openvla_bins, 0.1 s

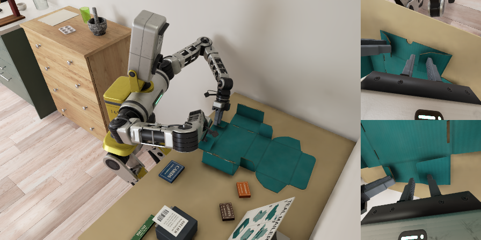R 133 81 1447, 29 44 85, -45 85 -29, 33. L 195 11 1522, -15 93 34, 51 -22 83, 30. Base. Camera 1082, -3 -74 -68

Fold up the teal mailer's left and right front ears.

127 127 124 124 126 130 75 129 123 127 132 129 125 69 128 128 128
